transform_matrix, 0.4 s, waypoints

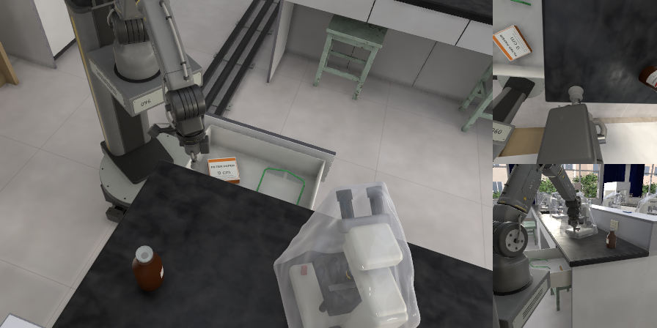R 559 -121 297, 16 0 -99, 80 -59 13, 40. Camera 1067 -474 1094, -43 46 -78, 64 76 9
matrix: 0.581 0.797 0.165 0.559 0.808 -0.589 -0.002 -0.121 0.096 0.134 -0.986 0.297; gripper: 0.040

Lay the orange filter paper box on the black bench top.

matrix: 0.190 0.979 0.077 0.517 0.981 -0.193 0.023 -0.043 0.037 0.071 -0.997 0.277
